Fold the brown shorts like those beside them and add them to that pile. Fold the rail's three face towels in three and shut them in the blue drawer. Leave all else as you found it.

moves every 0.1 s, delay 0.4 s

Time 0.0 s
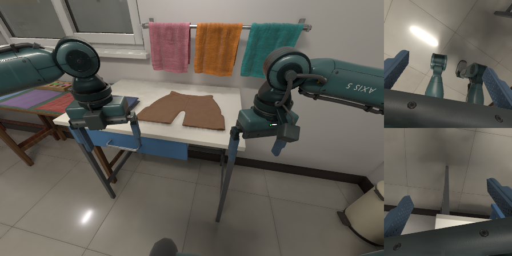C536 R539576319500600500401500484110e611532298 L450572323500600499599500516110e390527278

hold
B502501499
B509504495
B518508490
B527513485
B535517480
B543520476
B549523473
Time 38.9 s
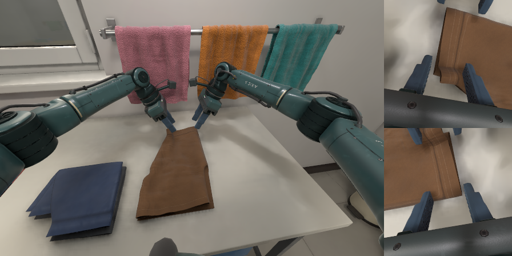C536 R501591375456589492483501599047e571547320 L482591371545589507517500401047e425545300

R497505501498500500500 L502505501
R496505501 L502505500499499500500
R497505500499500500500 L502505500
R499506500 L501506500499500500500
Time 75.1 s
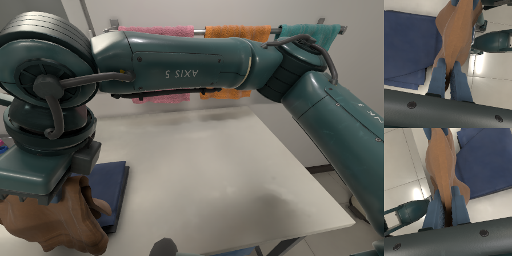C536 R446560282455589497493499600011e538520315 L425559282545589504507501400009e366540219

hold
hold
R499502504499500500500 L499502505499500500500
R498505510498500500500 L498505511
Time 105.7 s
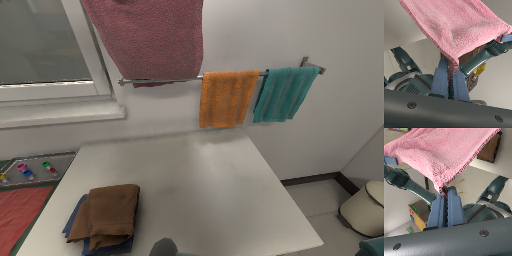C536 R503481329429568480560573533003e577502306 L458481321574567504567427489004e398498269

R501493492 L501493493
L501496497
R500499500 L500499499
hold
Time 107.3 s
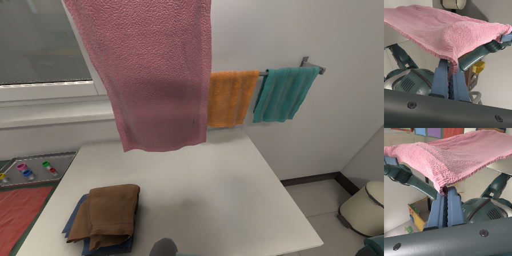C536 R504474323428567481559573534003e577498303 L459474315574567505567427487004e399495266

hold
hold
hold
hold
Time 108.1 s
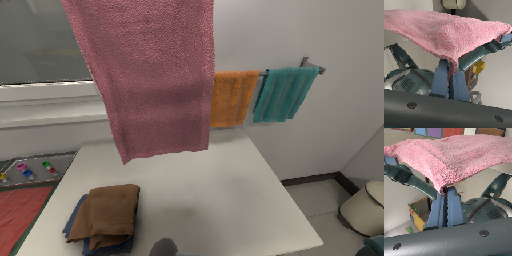C536 R505474323428567481559573534003e577498303 L459474315574567505567427487004e399495266

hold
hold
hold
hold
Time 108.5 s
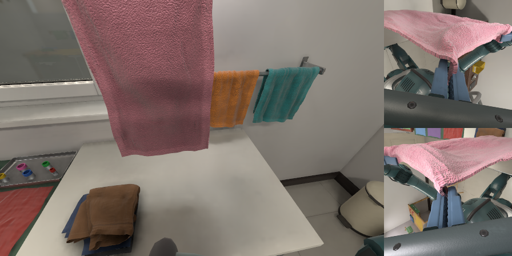C536 R505474323428567481559573534003e577498303 L459474315574567505567427487004e399495266

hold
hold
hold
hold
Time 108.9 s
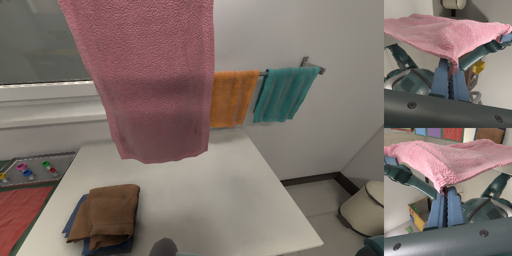C536 R505474323428567481559573534003e577498303 L459474315574567505567427487004e399495266

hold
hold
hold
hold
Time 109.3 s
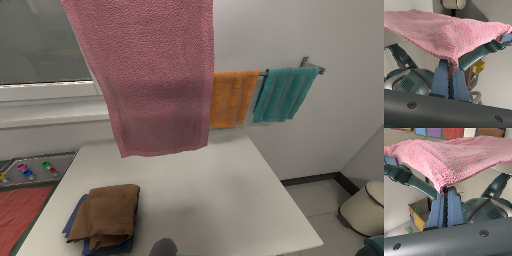C536 R505474323428567481559573534003e577498303 L459474315574567505567427487004e399495266

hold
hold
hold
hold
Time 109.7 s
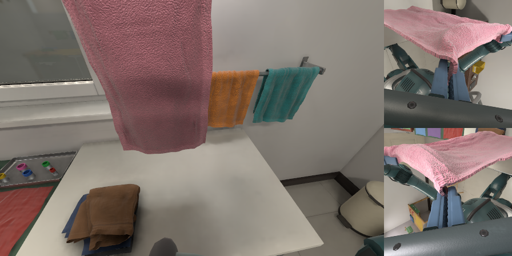C536 R505474323428567481559573534003e577498303 L459474315574567505567427487004e399495266

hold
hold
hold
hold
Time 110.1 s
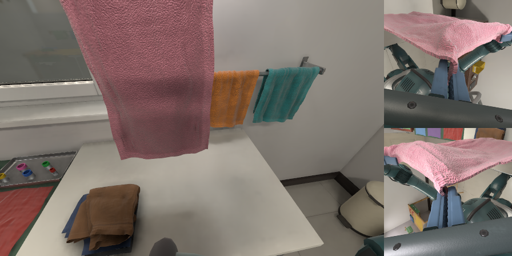C536 R505474323428567481559573534003e577498303 L459474315574567505567427487004e399495266

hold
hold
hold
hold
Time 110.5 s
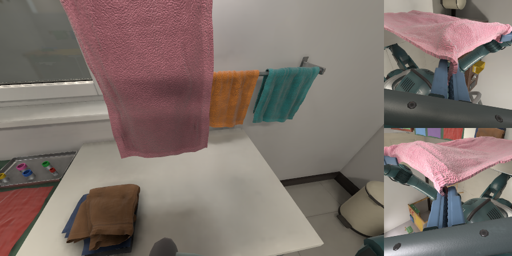C536 R505474323428567481559573534003e577498303 L459474315574567505567427487004e399495266

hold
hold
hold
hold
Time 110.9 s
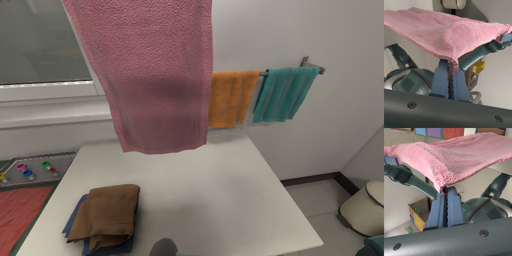C536 R505474323428567481559573534003e577498303 L459474315574567505567427487004e399495266

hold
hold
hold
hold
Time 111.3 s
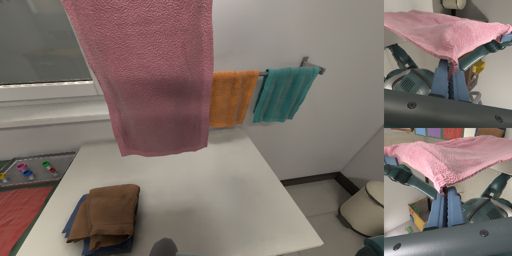C536 R505474323428567481559573534003e577498303 L459474315574567505567427487004e399495266

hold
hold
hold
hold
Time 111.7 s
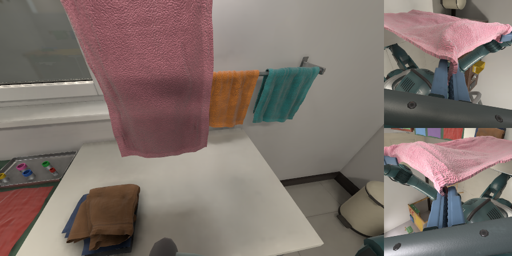C536 R505474323428567481559573534003e577498303 L459474315574567505567427487004e399495266

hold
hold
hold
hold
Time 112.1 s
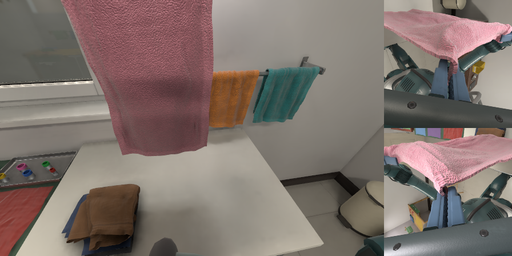C536 R505474323428567481559573534003e577498303 L459474315574567505567427487004e399495266

R503504500 L503505501499500500500
R507510501499500499500 L506510501498500500500e496503499
R511516502497500499500 L510516502497500500500e494506499
R513519502496500499500 L512519502497500500500
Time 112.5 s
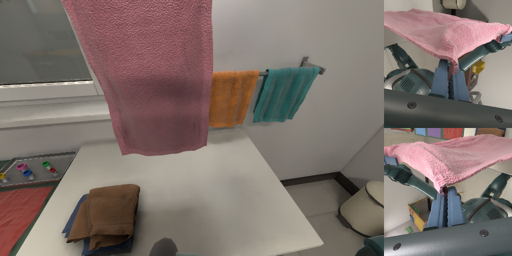C536 R505474323428567481559573534003e577498303 L459474315574567505567427487004e399495266

R514520502496500500500 L513521502497500499500
R514521502496500500500 L513521502496500499500
R514521502497500499500 L513521502496500500500e496514509
R514520502497500499500 L514520502497500500500
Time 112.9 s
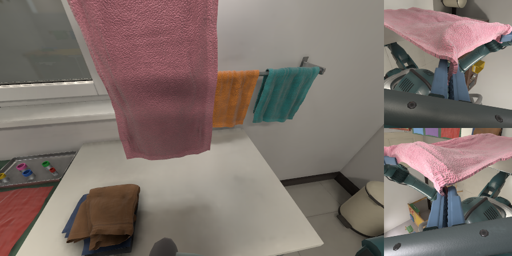C536 R508480323429567479560573532003e582503305 L463480316574567503567427490004e397497267

R514520502496500499500 L514520502497500499500
R514520502496500499500 L514520502496500499500e498513508
R515520503497500499500 L514521502496500499500e499515511
R515520503497500499500 L514520502497500500500e500514510
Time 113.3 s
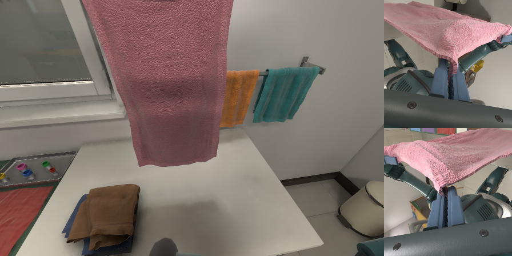C536 R513488324430567476561574528003e588508305 L468488316574567500567426493004e395501269

R515520502496500499500 L513520502497500500500e500510507
R514520502496500499500 L514520502496500499500
R514520502496500499500 L514520502496500499500
R515520503497500499500 L514520502496500500500
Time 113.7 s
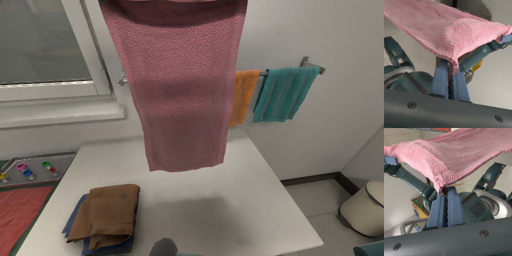C536 R520497325430566472561575525003e594515305 L474497317575566496565424497004e394507272

R515520502497500500500 L514520502497500500500
R515520502497500500500 L515520502497500499500
R515519502496500499500e512510493 L515519502497500499500
R515518502496500499500e511508493 L514519502496500500500
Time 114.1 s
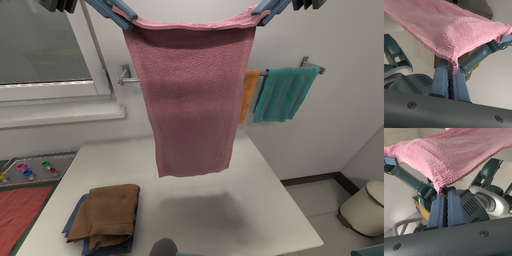C536 R525505326431565469562576520003e600521304 L480505318576565493565424501004e394511275

R514517502497500499500e510508493 L513517502497500500500
R512515502498500499500 L512515502497500500500
R509511502498500500500 L509511502
R507508501498500500500 L506508501499500499500
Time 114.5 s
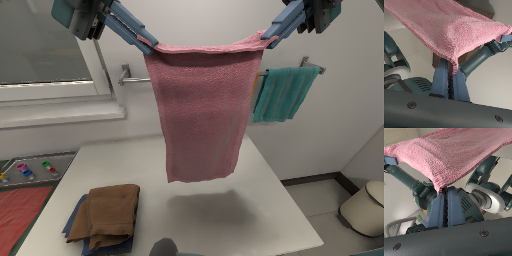C536 R532514327431564465563576517003e605527301 L486514319576564490564424505004e395515278

R504504500 L503504500
hold
hold
hold
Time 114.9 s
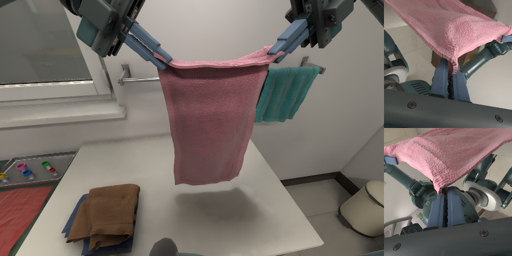C536 R536519328432563463563576514003e609530299 L490520320576563487564424508004e397517281

hold
hold
hold
hold
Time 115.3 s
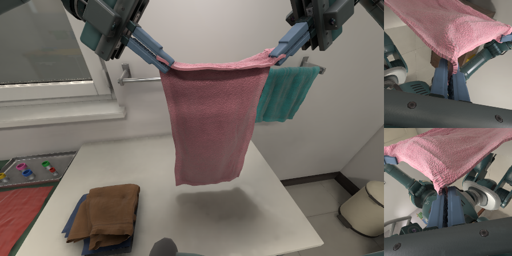C536 R537520328432563463563576514003e610530299 L491520320577562487564423508004e397518281

hold
hold
hold
hold
